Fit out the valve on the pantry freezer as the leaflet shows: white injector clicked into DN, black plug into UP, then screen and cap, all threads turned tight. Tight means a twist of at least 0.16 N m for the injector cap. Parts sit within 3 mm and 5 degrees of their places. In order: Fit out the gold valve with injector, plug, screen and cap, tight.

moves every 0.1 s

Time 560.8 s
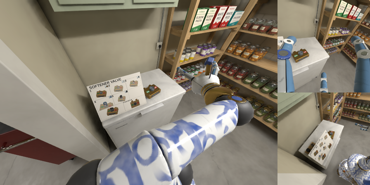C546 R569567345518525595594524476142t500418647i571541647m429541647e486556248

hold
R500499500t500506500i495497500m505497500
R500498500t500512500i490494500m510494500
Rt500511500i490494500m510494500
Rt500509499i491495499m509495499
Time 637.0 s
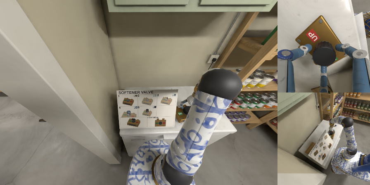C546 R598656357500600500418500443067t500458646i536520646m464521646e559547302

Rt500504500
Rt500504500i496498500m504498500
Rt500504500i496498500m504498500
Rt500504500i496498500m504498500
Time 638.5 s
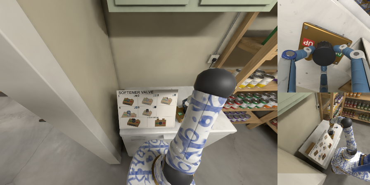C546 R598656357500600500400500503052t500467646i531517646m471517646e556548304

R500500500500556499500e487502508
R500500500499557500500
R500499500499557500500
R500500500500556499500
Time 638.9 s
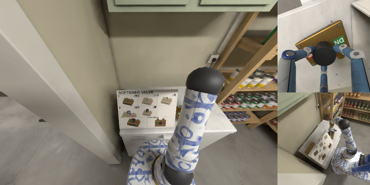C546 R598656357500600500435500576052t500467646i531517646m471517646e552549307

R500500500500555499500
R500500500499556500500e487505510
R500500500499556500500
R500500501499556500500
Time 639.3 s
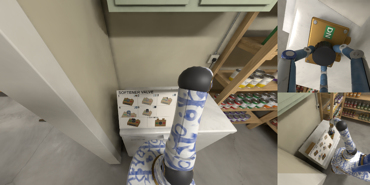C546 R598656357500600500512500599052t500466646i531517646m471517646e547550311

R500500500500556500500i474487489m523487490
R500500501499556499500e486506511
R500500501499556499500
R500500501499556500500e485509513
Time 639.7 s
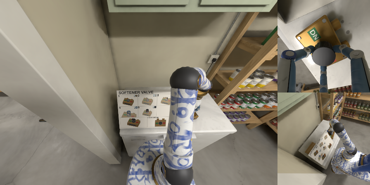C546 R598657357500600500582500558052t500466646i530517646m471516646e542553315

R500500500500556500500
R500500500499555500500
R500500500499556500500
R500500501499556500500e485515514
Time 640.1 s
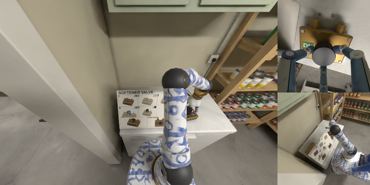C546 R598657357500600500598500479052t500466646i530517646m471516646e536557320

R500500500499555500500
R501500500499556500500
R501500500499556500500
R501500500499557500500e487518514
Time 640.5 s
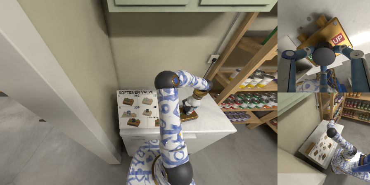C546 R598656357500600500551500414052t500466646i530517646m470516646e530563326

R500500500499556500500
R500500500499556500500
R501500500499556500500
R501500500499554500500e491520512
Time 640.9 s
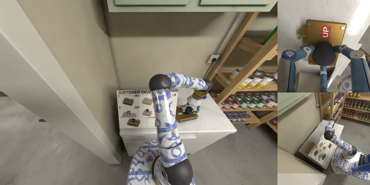C546 R599657357500600500481500402052t500466646i530517646m470517646e525571331

R500500500499545500500
R500500500499536500500
R501500499499527501500
R501500499500519500500
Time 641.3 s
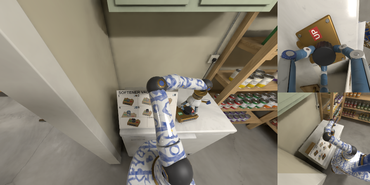C546 R599657357500600500432500427052t500467646i531517646m471518646e523576334

R501500499500511500500
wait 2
Rt500515495i480491493m518489493
Rt500505499i493497499m506496499
Rt500499500i501500500m499500500
R500500499t500499500i501500500m499500500
Rt500498500i501501500m499501500
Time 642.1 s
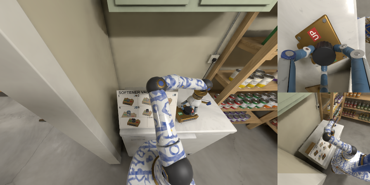C546 R599656357500600500425500434057t500464646i533517646m469519647e523577334

Rt500498500i501501500m499501500
Rt500495500i504503500m495503500
Rt500494500i504503500m494503500
Ri503503500m495502500
Rt500498500m498500500
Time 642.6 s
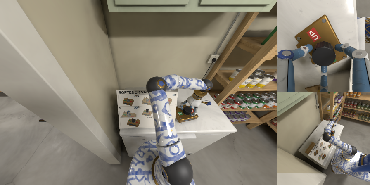C546 R599657356500600500425500434066t500459646i536520646m465521647e523577334

R500498500
R500490500
R500481500
R500470500502500499500e496489493
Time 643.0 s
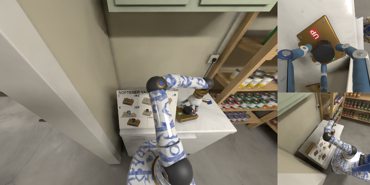C546 R599653356500600500425500434068t500458646i536521646m464521647e523575333

R500464500505500497500
R500471499509500494500
R500482499513500492500
R499487499515500490500
